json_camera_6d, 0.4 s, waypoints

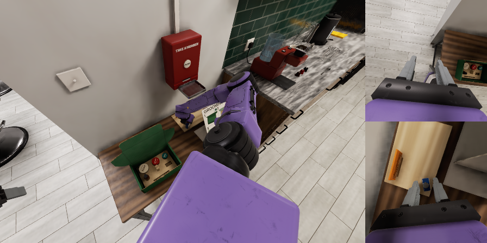R 39 -5 952, 19 25 95, 89 37 -28, 36. L -528 231 420, -23 27 94, 83 -44 33, 50. Base. Head -59 53. Camera 839, 0 -61 -80
{"right": {"position": [0.039, -0.005, 0.952], "rotation": [0.417, -0.896, 0.153, 0.889, 0.366, -0.276], "gripper": 0.036}, "left": {"position": [-0.528, 0.231, 0.420], "rotation": [-0.503, -0.855, 0.122, 0.833, -0.443, 0.331], "gripper": 0.050}, "base": [0.000, 0.000, 0.000], "head": [-1.030, 0.920]}

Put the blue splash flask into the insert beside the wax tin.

{"right": {"position": [0.037, 0.017, 0.983], "rotation": [0.420, -0.895, 0.152, 0.887, 0.369, -0.279], "gripper": 0.036}, "left": {"position": [-0.528, 0.231, 0.420], "rotation": [-0.503, -0.855, 0.123, 0.833, -0.443, 0.331], "gripper": 0.050}, "base": [0.000, 0.000, 0.000], "head": [-1.029, 0.920]}
